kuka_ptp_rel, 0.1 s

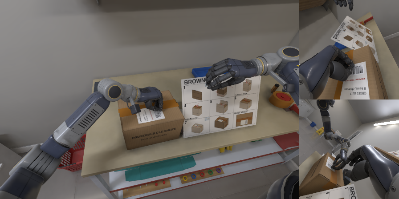R joints 69 79 -69 65 -31 98 88, 464 -301 326, 19 64 -75, -15 77 62, 16, tips 15 31 124, 21 62 126, 4 62 125, -13 63 121, -28 65 109. L joints 13 57 -58 83 70 -60 -16, 508 -116 191, 2 -32 -95, -37 88 -31, 0, tips 13 -42 120, 23 -50 125, 3 -49 124, -13 -51 121, -28 -53 109. Torso joints 631. Base. Head -9 44. Camera 114 -16 645, 70 -11 -70, -16 -99 0

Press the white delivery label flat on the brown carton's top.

L: PTP_REL {A1 2.24, A2 -1.28, A3 -0.26, A4 2.56, A5 -0.13, A6 -1.09, A7 -0.09}
L: SET_index({index_x -0.9, index_y 0.9, index_z 0.1})
